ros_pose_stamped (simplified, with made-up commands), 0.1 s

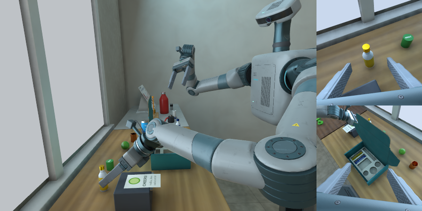R 490 -212 1162, 34 56 -76, 68 -70 -22, 94. L 768 229 886, 71 -22 -67, -29 -96 0, 92. Base. Camera 571 852 1248, 3 -98 -18, -100 -2 -5
right_pose: {position: {x: 0.4897, y: -0.2116, z: 1.1620}, orientation: {x: -0.882, y: -0.315, z: -0.272, w: 0.220}}
right_gripper: {position: 0.0939}
left_pose: {position: {x: 0.7682, y: 0.2287, z: 0.8859}, orientation: {x: 0.904, y: -0.133, z: 0.402, w: 0.061}}
left_gripper: {position: 0.0920}
base: {forward: 0.0000, left: 0.0000, turn_left: 0.000}

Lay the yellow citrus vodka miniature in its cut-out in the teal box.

right_pose: {position: {x: 0.5173, y: -0.2686, z: 1.1255}, orientation: {x: -0.907, y: -0.253, z: -0.297, w: 0.158}}
right_gripper: {position: 0.0879}
left_pose: {position: {x: 0.7816, y: 0.2246, z: 0.8733}, orientation: {x: 0.904, y: -0.133, z: 0.401, w: 0.061}}
left_gripper: {position: 0.0860}
base: {forward: 0.0001, left: 0.0002, turn_left: 0.000}
